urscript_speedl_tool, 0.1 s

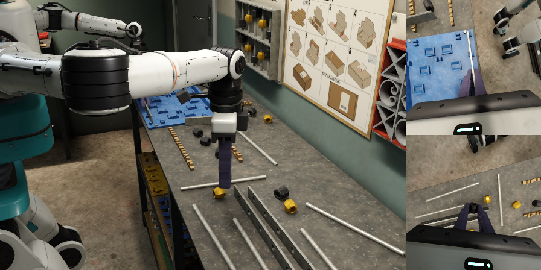R 38 463 742, 0 100 0, 10 0 99, 25. L -221 515 1346, 10 94 -33, -96 0 -29, 8. Base. Camera 552, -1 43 90, 100 2 0

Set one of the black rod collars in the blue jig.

speedl(in_tool([0.000, 0.000, 0.000, 0.00, 0.00, 0.00]), a=5) # right
rq_move(255) # right
speedl(in_tool([0.000, 0.000, 0.000, 0.00, 0.00, 0.00]), a=5) # left
rq_move(221) # left
set_base([0.000, 0.000, 0.00])
